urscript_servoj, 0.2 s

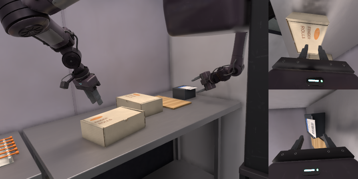R joints 43 74 -123 65 52 -7 18, 445 -616 100, 90 -12 -43, -42 6 -91, 69. L joints 61 42 -77 87 -64 -2 41, 504 110 159, 3 -42 -91, 100 6 0, 36. Torso joints 931. Base. Camera -213 564 367, 71 -67 -20, -70 -71 -7
servoj([0.7433, 1.2970, -2.1504, 1.1296, 0.9031, -0.1172, 0.3176]) # right
rq_move(94) # right
servoj([1.0726, 0.7408, -1.3466, 1.5201, -1.1225, -0.0309, 0.7106]) # left
rq_move(172) # left
set_torso([0.931])
set_base([0.000, 0.000, 0.0000])

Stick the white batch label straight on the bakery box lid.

servoj([0.7358, 1.2610, -2.1361, 1.0766, 0.8848, -0.1140, 0.3419]) # right
rq_move(173) # right
set_base([0.000, 0.000, 0.0002])
